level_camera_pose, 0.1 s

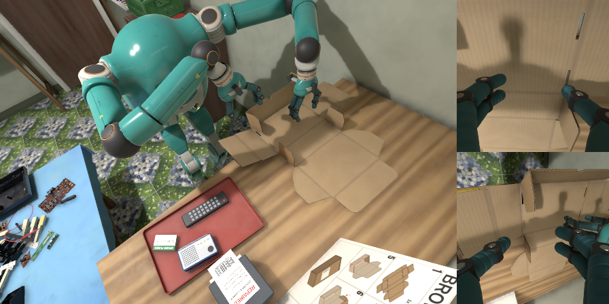R -13 525 535, 40 92 7, 73 -36 58, 58, tips 0 -38 146, 12 37 147, -12 37 147. L 191 642 608, 7 99 -12, 83 1 56, 74, tips 0 47 146, 12 -43 148, -12 -45 147. Base. Camera 1523, -13 81 57, 99 16 0
R497631384540592507573464558058t500500500i500500500m500500500 L548660402507599488583501556074t500500500i500500500m500500500 B500500500

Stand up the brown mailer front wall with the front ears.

R511632385532595496579476557098t500479500i500521500m500521500 L548650410505599488589501545080t500502500i500496498m500497500
